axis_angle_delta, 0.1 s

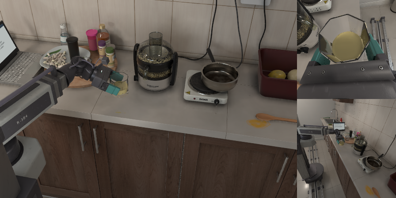R 485 -304 1047, 9 -89 -45, -99 -10 0, 78. Base. Camera -596 -655 1892, 76 15 -63, 20 -98 0

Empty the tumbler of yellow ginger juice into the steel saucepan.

position: 0.0 0.1 2.7; rotation: 0.98 0.19 -0.06 0.2; gripper: 6.8
